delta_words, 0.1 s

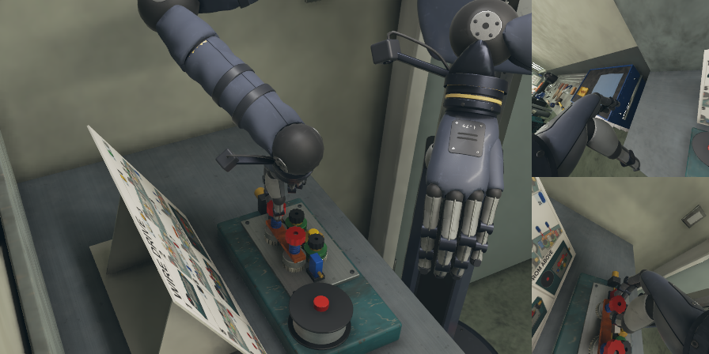R 21 731 844, -1 100 0, -11 0 99, 26, tips 15 26 124, 24 67 125, 7 68 125, -10 40 62, -21 39 56. L 194 501 539, 0 100 0, 26 0 97, 96, tips 15 12 123, 21 -106 124, 4 -106 125, -13 -107 122, -28 -104 102. Camera 1739, 0 62 78, 100 0 0

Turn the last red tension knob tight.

R up 1 away 1 cw 28 close 15t502519495i499492498m499490497r500500497l501500499 L right 0
